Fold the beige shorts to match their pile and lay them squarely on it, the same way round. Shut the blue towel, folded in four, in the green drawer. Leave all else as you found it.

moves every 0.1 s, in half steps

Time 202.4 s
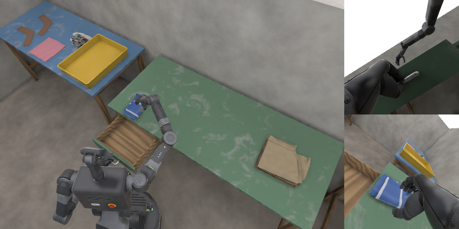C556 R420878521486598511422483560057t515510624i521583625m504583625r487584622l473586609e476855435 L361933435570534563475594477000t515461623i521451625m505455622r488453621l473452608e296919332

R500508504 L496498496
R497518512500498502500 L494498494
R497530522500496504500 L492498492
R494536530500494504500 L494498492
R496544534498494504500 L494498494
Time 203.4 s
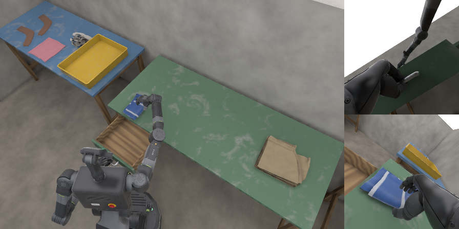C556 R418896534480598507419479555057t515510624i521583625m504583625r487584622l473586609e456858443 L359933433570534563475594477000t515461623i521451625m505455622r488453621l473452608e295917330

R492532508 L494498494
R494524504 L494498492
R496520502 L492498492
R500520500500500500500 L492498492
R500518500 L494498494
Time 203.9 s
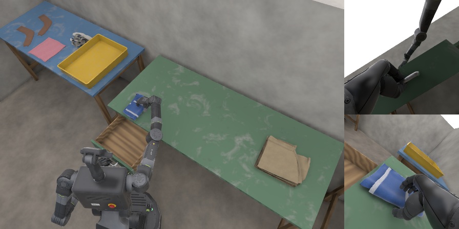C556 R417903535480598507419479555057t515510624i521583625m504583625r487584622l473586609e451860444 L358933432570534563475594477000t515461623i521451625m505455622r488453621l473452608e295916329

R500518498 L494498494
R498518498 L494498492
R500518498 L494498492
R500512498 L494498494
hold
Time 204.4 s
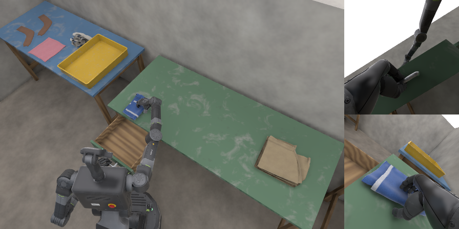C556 R417906534480598507419479555057t515511624i521583625m504583625r487584622l473586609e450862444 L357933430570534563475594477000t515461623i521451625m505455622r488453621l473452608e295916328

Lt502469484l500502499
hold
Rt500499500
R498502500t500505500i500495500m500495500r500495500l500495500
R496502502502500502500
R494502504504500504500i500495500m500495500r500495500
R496500504504500504500t500504500i500495500m500495500r500495500l500496500
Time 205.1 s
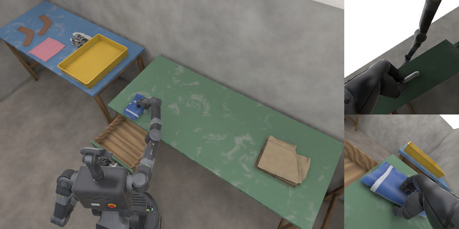C556 R416906535479597508419478554049t515514624i521579625m504579625r487579622l473581609e449862444 L357933430570534563475594477000t515461623i521451625m505455622r488453621l473452608e295916328

R496500502504500504500t500504500i500495500m500495500r500495500l500496500
R496502502504500506500i500495500m500495500r500495500l500496500
R496502502504500506500t500504500i500495500m500495500r500494500l500496500
R496502502504500508500t500504500i500495500m500495500r500494500l500496500
R496502502506500508500t500504500i500495500m500495500r500494500l500496500
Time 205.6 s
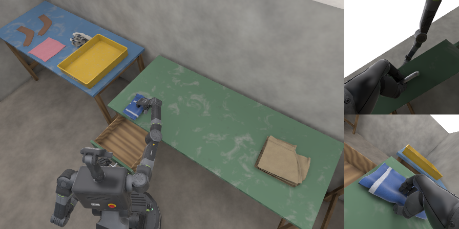C556 R415906536474596511420472553037t515519624i521572625m504572625r487571622l473575609e449864444 L357933430570534563475594477000t515461623i521451625m505455622r488453621l473452608e295916328

R496502502507500510500t500504500i500495500m500495500r500494500l500496500
R496502502507500510500t499504500i500494500m500495500r500494500l500495500
R496504502507500512500t499504500i500494500m500494500r500494500l500495500
R496504502509500515500t499504500i500494500m500494500r500494500l500495500
R496504502511500517500t500504500i500494500m500494500r500494499l500495500
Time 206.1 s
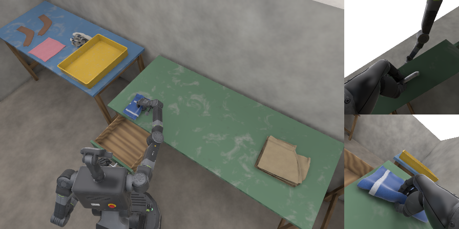C556 R413906537465592517423461551024t515525624i521564626m504565626r487563622l473568609e452868442 L357933430570534563475594477000t515461623i521451625m505455622r488453621l473452608e295916328

R496504502511500517500t500504500i500493499m500494499r500494499l500495500
R496504502509500515500t500505500i500493499m500494499r500494500l500495500
R496504502507500510500t500505500i500493500m500494500r500495500l500495500
Rt500506500m500495500r500495500l500495500
Rt500501500i500493500m500494500r500494499l500495500
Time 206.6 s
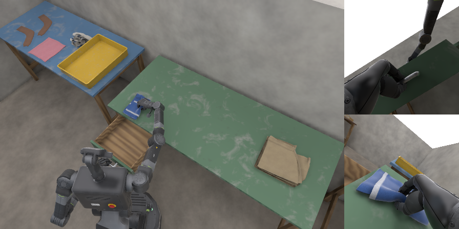C556 R412906537456587523428450548015t515528625i521558627m504558626r487555622l472560609e454872441 L357933430570534563475594477000t515461623i521451625m505455622r488453621l473452608e295916328

Ri500491498m500493499r500494500l500494500
Ri500490498m500493499r500494499l500494500
R500506498i500495499m501492499r501494499l500494500
Rm501492499l500494500
Rt500514497i499492497m501495497
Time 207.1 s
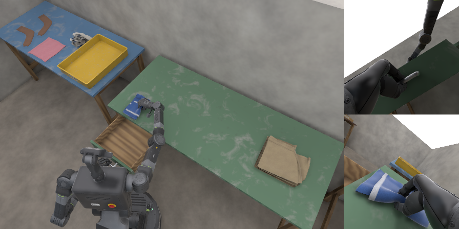C556 R412905538455586524428450548012t515526625i522553626m504552627r487549622l472551610e454872441 L357933430570534563475594477000t515461623i521451625m505455622r488453621l473452608e295916328

Rt502530490i498483493m501491494
Rt504544481i497476489m501488493
Rt505546477i497475487m501486492
Rt505544478r501494497
Rt505545477i497475487m501485492 Lt502469485l502502499
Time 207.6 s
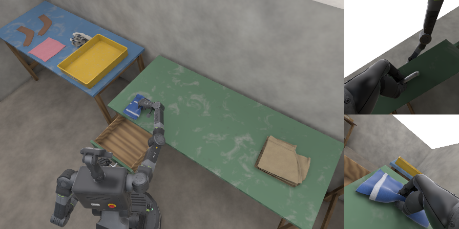C556 R412906537455586524428450548007t515529625i521551626m503552626r487549622l472549609e454872441 L357933430570534563475594477000t515461623i521451625m505455622r488453621l473452608e295916328

hold
Rt505545478m503485493
Ri497473486
Rt505545477
R500500500m501484492
R498490500t505546477
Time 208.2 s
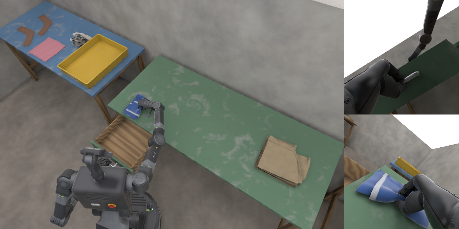C556 R412906538455586524428450548006t516530625i521551626m504551627r487548622l472549609e454872441 L357933430570534563475594477000t515461623i521451625m505455622r488453621l473452608e295916328

R496478500
R496468502
R496462502r501496498e512482501 Lt502468484i496524487m499503498l500502499
R496458502e512478501
R496456500
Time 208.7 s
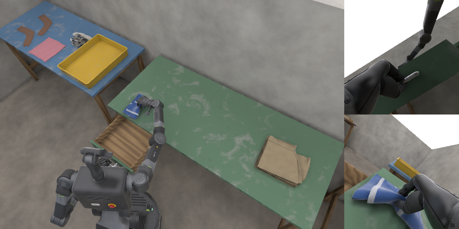C556 R411899538456587523428450548006t516530625i521551626m505551627r488546621l472549609e456869441 L357933430570534563475594477000t515461623i522451625m504456621r488453621l473453608e295916328

R494452500
R492454498
R494456498
R494456498
R494456498
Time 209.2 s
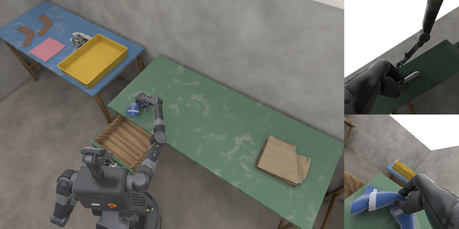C556 R410888538456587523428450548006t516530625i521551626m505551627r488546621l472549609e457865442 L357933430570534563475594477000t515461623i522452625m504456621r488453621l473453608e295916328

R492454498
R492456498
R494460498
R494464498
R494470498
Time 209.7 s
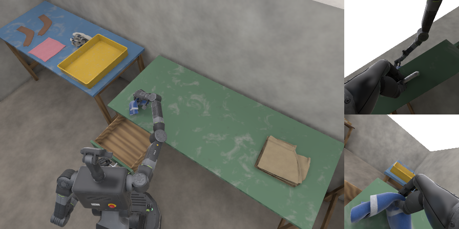C556 R409879538456587523428450548006t516530625i521551626m505551627r488546621l472549609e457860442 L357933430570534563475594477000t515461623i522452625m504456621r488453621l473453608e295916328

R494474498
R496482498
R498490498
hold
hold
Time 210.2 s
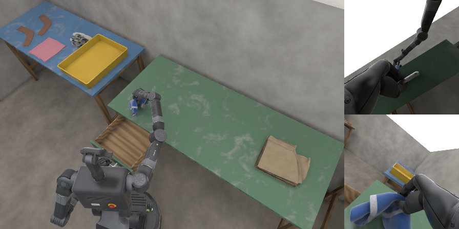C556 R408875538456587523428450548006t516530625i521551626m505551627r488546621l472549609e457858443 L357933430570534563475594477000t515461623i522452625m504456621r488453621l473453608e295916328

hold
hold
Ll502502500
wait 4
R499490488
R497480476500502498500
R496474466500502496500
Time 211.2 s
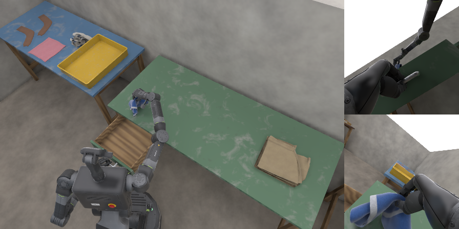C556 R408873535457587524428451549006t516530625i521551626m505551627r488546621l472549609e461859441 L357933430570534563475594477000t515461623i522452625m504456621r488453621l473453608e295916327

R494474460e551498481
R492476456498500496500e549496479
R493478452498500496500e547496478
R491482449498500496500
R491486447498500496500
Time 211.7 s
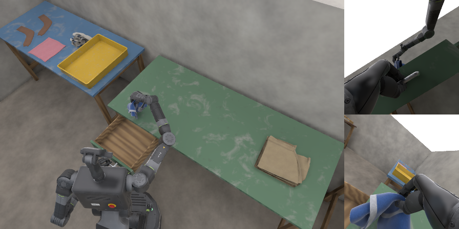C556 R406868524460589523426454549006t516530625i521551626m505551627r488546621l472549609e473859436 L357933430570534563475594477000t515461623i522452625m504456621r488453621l473453608e295916327

R491492445496502498500
R489496443496502498500
R489498441496500496500
R487498441498500496500
R489498441498500496500e535490476
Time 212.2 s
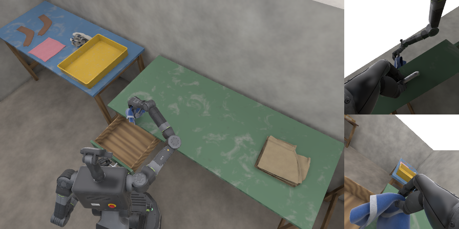C556 R403867510463590522426457551006t516530625i521551626m505551627r488546621l472549609e482860431 L357933430570534563475594477000t515461623i522452625m504456621r488453621l473453608e295916327

R489498443496502498500
R489496443496502498500
R487498443496500496500
R487498443498500496500
R489500443498500496500
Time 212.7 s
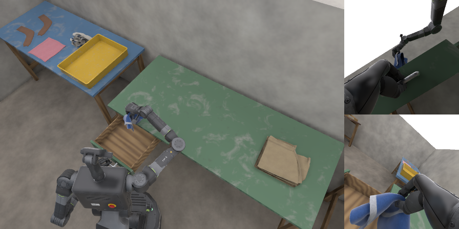C556 R401867497465592521425460553006t516529625i521551626m505550627r488546621l472549609e489857425 L357933430570534563475594477000t515461623i522452625m504456621r488453621l473453608e295916327

R491502443496502496500
R491506443
R493510446496500496500
R495514446496500496500e519492481
R497516446496500496500e519492481
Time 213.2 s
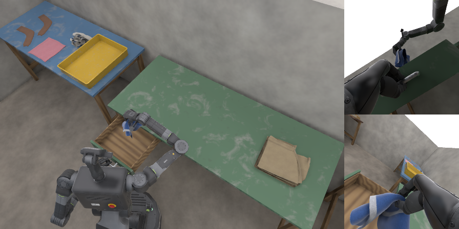C556 R399870483468593519425464555006t516529625i521550626m505550627r488546621l472549609e494856421 L357933430570534563475594477000t515461623i522452625m504456621r488453621l473453608e295916327

R499518448496500496500e519496479 Lt503468484l501503499
R501524450496500494500
R501524450496500494500
R501528452496500494500
R500530456496500496500
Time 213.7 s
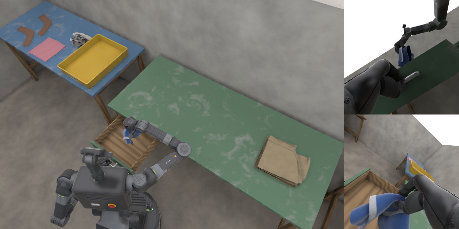C556 R400876471472595516423468556006t515529625i521550626m505550627r488545620l472549609e499857415 L357933430570534563475594477000t515461623i522452625m504456621r488453621l473454608e295916328

R500534460494500496500
R502538466494500496500
R501544474496498496500
R501546480496498496500
R501548486496500496500
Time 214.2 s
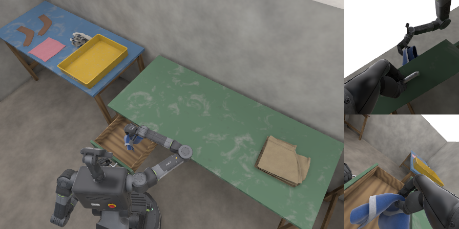C556 R400886464475596513422472556006t515529625i521550626m505550626r488545620l472549609e501860412 L357933430570534563475594477000t515461623i522452625m504456621r488453621l473454608e295916328

R501548488496500496500
R500546492498500496500
R500540494498500496500e502508496
R500536494
R500528496
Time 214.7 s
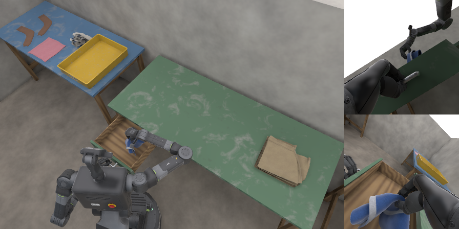C556 R400896462478597512421475557006t515529625i521550625m505550626r488545620l472549609e501863411 L357933430570534563475594477000t515461623i522452625m504456621r488453621l473454608e295915328

R500518496
hold
hold
hold
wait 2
R500500502
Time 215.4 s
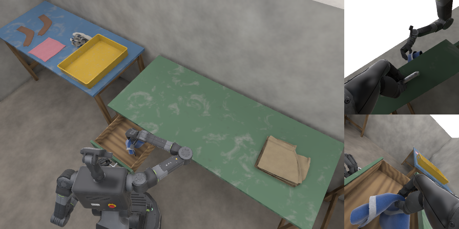C556 R401898462478597511421475557006t515529625i521550625m505550626r488545620l472549609e501864410 L357933430570534563475594477000t515461623i522452625m504456621r488453621l473454608e295915328

hold
Ll502503498
hold
hold
hold
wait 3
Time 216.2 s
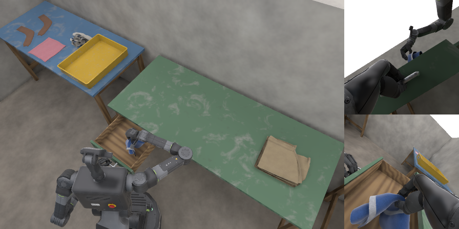C556 R401898462478597511421475557006t515529625i521550625m505550626r488545620l472549609e501864410 L357933430570534563475594477000t515461623i522452625m504456621r488453621l473454608e295915328

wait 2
R498508502498500498500
R496516504498500496500
R494526504498500496500
R492528506498500496500
R490530505496500494500
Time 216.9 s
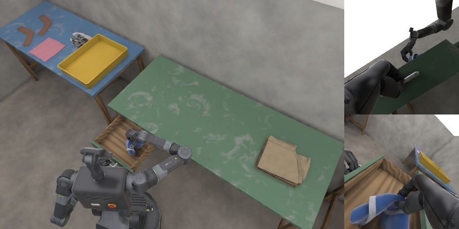C556 R400902463480597510421477557006t515529625i521550625m505549626r488545620l472549609e500866412 L357933430570534563475594477000t515461623i522452625m504456621r488453621l473454608e295915328

R485530509494500494500
R481530511494502492500
R479528515494502492500m500486492
R475524517495500490500
R473522519493500490500
